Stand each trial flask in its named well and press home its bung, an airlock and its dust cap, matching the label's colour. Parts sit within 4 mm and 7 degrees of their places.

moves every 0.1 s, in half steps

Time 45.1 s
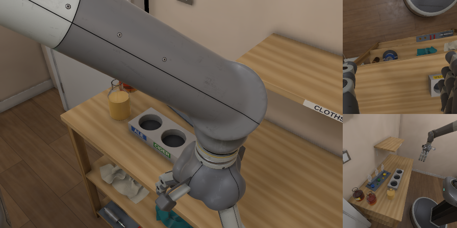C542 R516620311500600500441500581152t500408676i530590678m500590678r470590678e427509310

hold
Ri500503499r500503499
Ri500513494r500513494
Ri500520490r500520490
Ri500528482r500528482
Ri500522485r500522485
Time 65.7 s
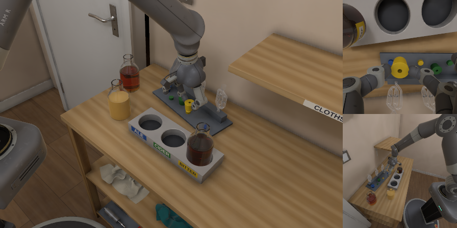C542 R517647426512599510441499581028t500473675i530599675m500524677r470604672e439522387

R461434419499514501500i500496502r500495502
R474434414499516501500
R486434413497518503500r500495502
R509438412497522503500r500495502
R530448416499526501500
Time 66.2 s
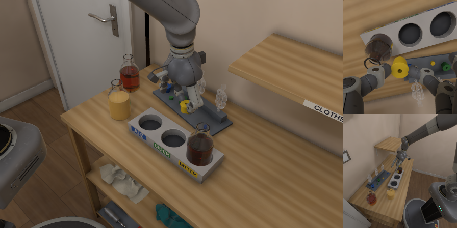C542 R514629403513599508457499590028t500473675i530595676m500524677r470596676e425511373

R556474429499526501500
R571502446499524501500
R557526469499518501500
R529534489500510500500
R508522497
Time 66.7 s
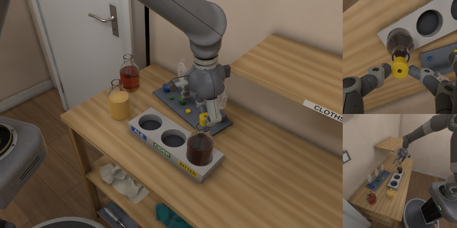C542 R527633393512599505472498596028t500473675i530595676m500524677r470594676e434514373

hold
R500500500
hold
R499502501
R497512503
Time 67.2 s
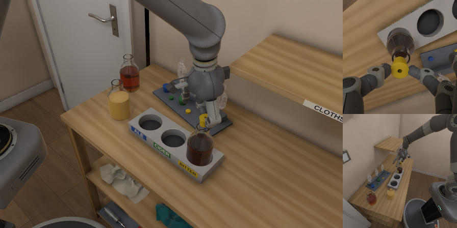C542 R527633393513599505472499596028t500473675i530595676m500524677r470594676e434515374

R494524503500502500500
R496530502e509508514
R497528500500494500500
R499518501500468500500
R501506499500442500500
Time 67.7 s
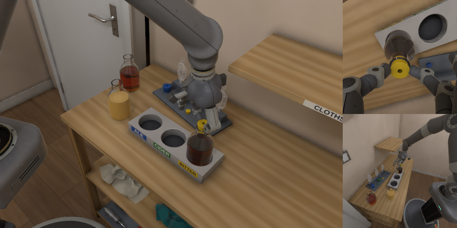C542 R526640394512599507457499590030t500472675i530595676m500525678r470594676e437516375

R500502497500430500500
R500502497500426500500
R501502499500426500500
R501502499500432500500
R500502500501448501500
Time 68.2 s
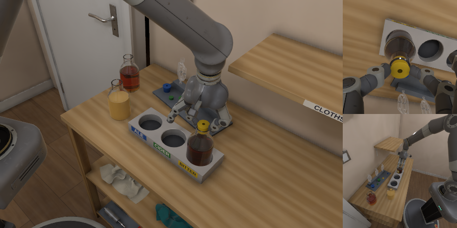C542 R526640393505599513411499545029t500472675i530595676m500525678r470594676e441517368

R500502500501462501500
R499502499500470500500e511504480
R497502500500472500500e513504469
R499502499500472500500e517508453
R500498500500480500500e513506457
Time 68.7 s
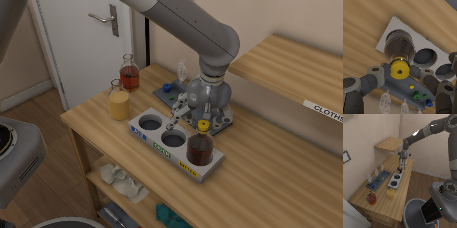C542 R526640393502599514402499519029t500472675i530595676m500525678r470594676e445519360

R500492500500494500500
R499492501500514500500
R499492501500532500500
R497502500500528500500
R500508500
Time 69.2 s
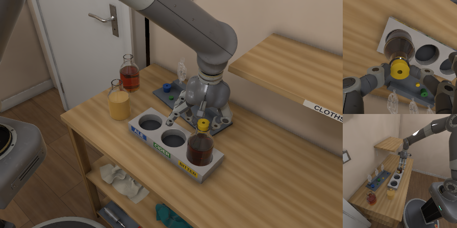C542 R526640393504599513406499534029t500472675i530595676m500525678r470594676e444518359

R500506500500502500500
hold
hold
Rt500512496m500482494
Rt500505499m500492498
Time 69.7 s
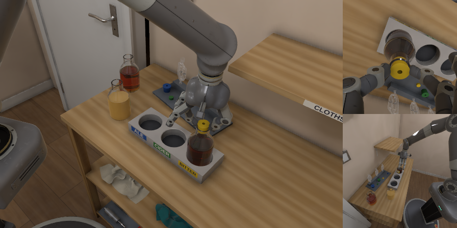C542 R526640393504599513406499534029t500472675i530595676m500525678r470594676e444518359

Rt500499500m500501500
Rt500498500m500502500
Rt500497500m500503500
Rt500496500m500504500
Rt500494500i500512494m500505500r500513494
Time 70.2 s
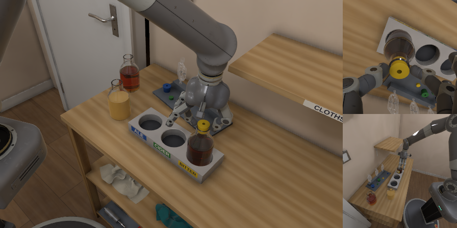C542 R526640393504599513406499534038t500468676i530595676m500529678r470595676e444518359

Ri500517491r500517491
Rt500497500i500517490m500503500r500520488
Ri500514490r500516489
Ri500511492r500514490
R500486500i500511491r500509493
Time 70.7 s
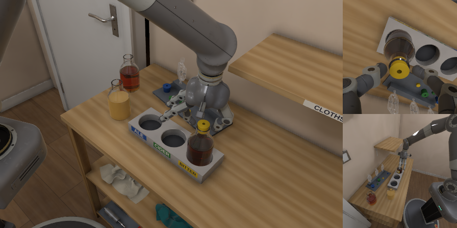C542 R526640393504599513406499534045t500464676i530617663m500533678r470619662e444518359

R497468500r500505495
R482468508493500502500
R464484518483500506500i500502498r500502498
R462500519480500506500
R471506514483500503500
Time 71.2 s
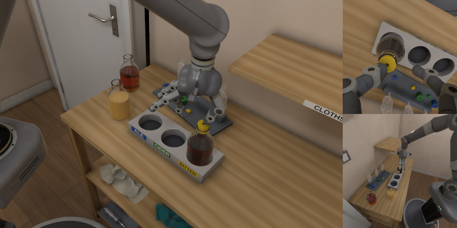C542 R519635396501600503406500534045t500464676i530624657m500533678r470625656e440516363

R482512508
R494520503
R500524500499500501500
R497532500t500499501
R496532502
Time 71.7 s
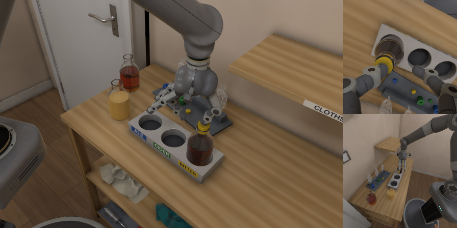C542 R519637396503600499406503535043t500467674i530624657m500533678r470625657e439516365

Rt500497502
R496518502t500497503
R496502502t500496503
R497478500t500496503
R499456499
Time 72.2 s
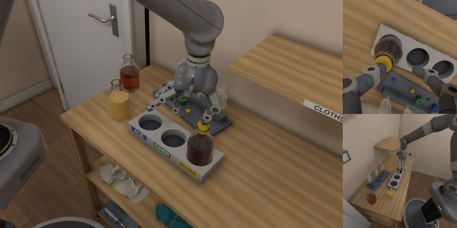C542 R518634397501600499406501534047t500463677i530624657m500533678r470625657e438515365

R500450500t500500499
R499462501t500502499
R501482501
R500494500
hold
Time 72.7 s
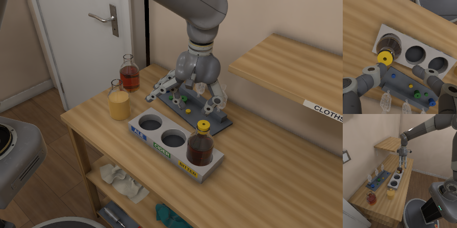C542 R518627397500600500406500534046t500464676i530624657m500533678r470625657e436514364

hold
R483498515500502500500t500498500m500503500
R464496532t500494500m500506500
R442490550501504499500m500506500
R431484561503506500500
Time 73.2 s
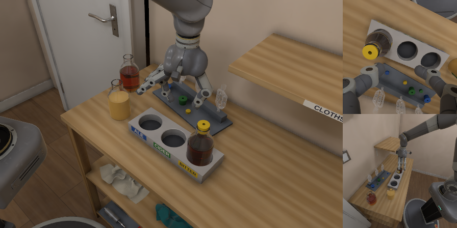C542 R510626403501600500407500536054t500460676i530624657m500538678r470625657e431511365

R424482566504510498500
R421484569504512498500
R418486569504512498500
R418488569506512500500
R418494569506514500500
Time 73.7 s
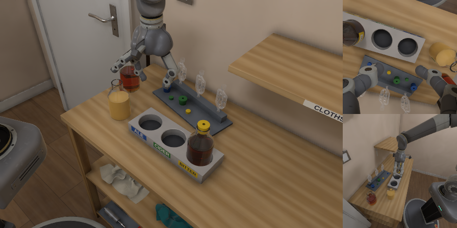C542 R486622423503600505412500548057t500459676i530624657m500539678r470625657e417507367

R421500569506514500500
R420506570506514500500
R421510569507516498500
R421518566507516498500
R423528564507514498500
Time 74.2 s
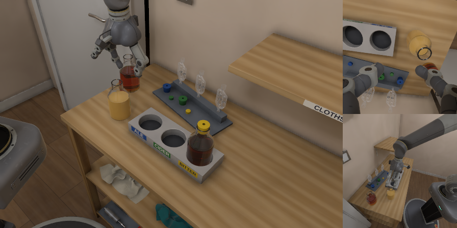C542 R466624440505599509419499559057t500459676i530624657m500539678r470625657e409505368

R431540561506512500500
R439550553506512500500
R461550532504508498500
R481542515503504500500e522508515
R494522506
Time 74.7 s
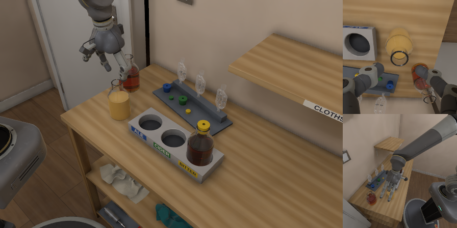C542 R453637452507599512425498566057t500459676i530624657m500539678r470625657e412507375

hold
R500500500
hold
R501504499
R501518499
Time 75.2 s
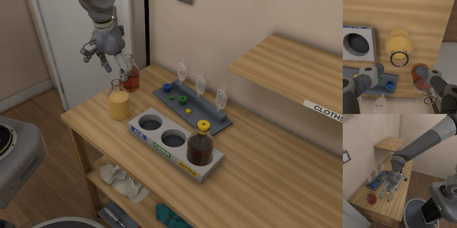C542 R453638452507599512425497566057t500459676i530624657m500539678r470625657e413507375

R499532499
R500540500
R500542500
R500538500
R499532499
